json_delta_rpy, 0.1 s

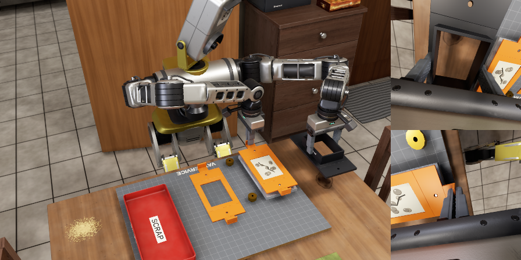R 271 121 63, 0 0 -100, -100 -2 0, 3. L 456 287 130, -1 0 -100, 2 -100 0, 79. Base. Camera 1303 -369 968, -77 22 -60, 31 95 -5

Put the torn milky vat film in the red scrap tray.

{"right": {"position": {"x": 3.9, "y": -14.0, "z": 5.1}, "grip": 0.00}, "left": {"grip": 0.63}}
